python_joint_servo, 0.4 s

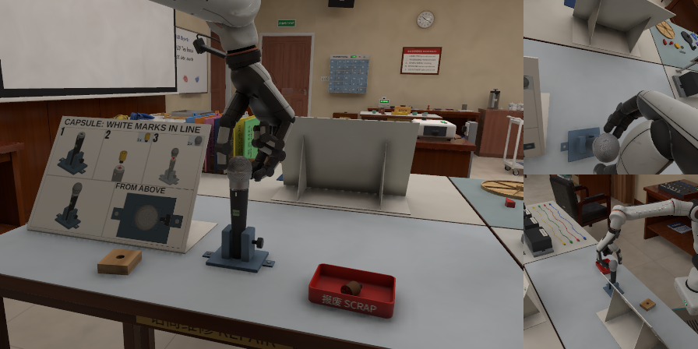R joints 0 11 84 -30 83 -6, 618 1 203, -35 9 -93, 89 -28 -36, 57, tips 21 27 176, 34 105 178, 9 106 178, -14 57 94, -30 55 84. Torso joints 344. Camera 39 -477 364, 78 58 -23, 60 -80 3
arm.servo_j([0.008, 0.199, 1.461, -0.521, 1.442, -0.100])
arm.gripper.move(0.057)
arm.move_thumb(0.021, 0.027, 0.176)
arm.move_index(0.034, 0.105, 0.178)
arm.move_middle(0.009, 0.106, 0.178)
arm.move_ring(-0.014, 0.057, 0.094)
arm.move_little(-0.030, 0.055, 0.084)
torso.move(0.344)

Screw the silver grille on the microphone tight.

arm.servo_j([0.051, 0.238, 1.412, -0.296, 1.459, -0.898])
arm.move_thumb(0.021, 0.027, 0.177)
